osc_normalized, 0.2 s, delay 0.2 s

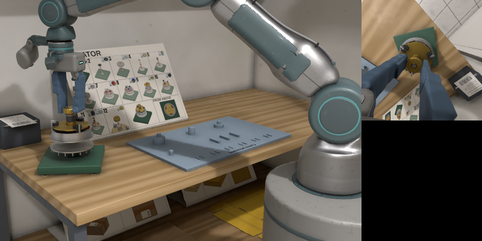R 625 343 156, 0 1 -100, 91 41 0, 34. Base. Camera -422 889 460, 71 -65 -28, -68 -74 1

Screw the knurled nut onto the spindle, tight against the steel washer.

[-0.014, -0.044, -0.001, 0.005, -0.001, -0.705, 0.98, 0.000, 0.000, 0.000]
